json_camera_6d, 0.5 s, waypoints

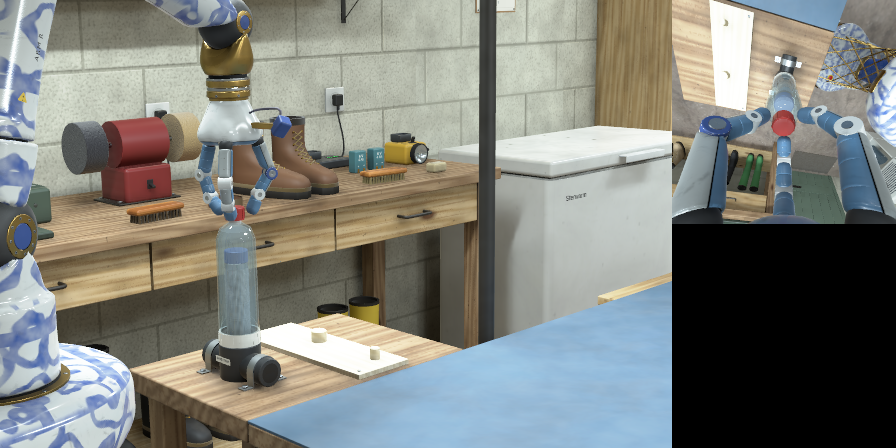R -142 -24 1517, 3 98 20, -91 11 -41, 36, tips 0 -26 146, 23 13 147, -22 13 146. Base. Camera 515, -2 -98 -19
{"arm": {"position": [-0.142, -0.024, 1.517], "rotation": [0.424, 0.166, -0.890, -0.905, 0.108, -0.411], "gripper": 0.036, "thumb": [0.000, -0.026, 0.146], "index": [0.023, 0.013, 0.147], "middle": [-0.022, 0.013, 0.146]}, "base": [0.000, 0.000, 0.000]}

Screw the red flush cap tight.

{"arm": {"position": [-0.142, -0.024, 1.517], "rotation": [0.648, 0.131, -0.750, -0.761, 0.157, -0.630], "gripper": 0.008, "thumb": [0.000, -0.021, 0.147], "index": [0.015, 0.009, 0.147], "middle": [-0.016, 0.009, 0.146]}, "base": [0.000, 0.000, 0.000]}
